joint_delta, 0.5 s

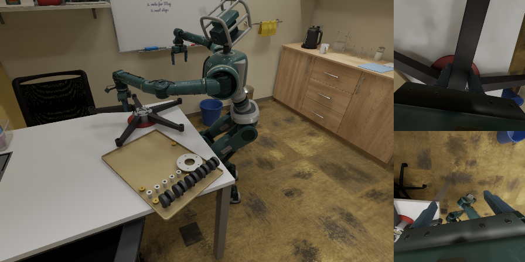R joints 112 80 -89 110 -79 110 -104, 368 -401 232, 1 0 -100, -70 -72 -1, 110. L joints 84 8 -74 38 75 -95 38, 632 130 93, 0 0 -100, 18 -98 0, 36. Torso joints 252. Base. Camera 84 1297 733, 8 -83 -56, -100 -9 -1

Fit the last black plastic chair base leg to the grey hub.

R500499500499500500500500 L488496498493492514491478 B500500500
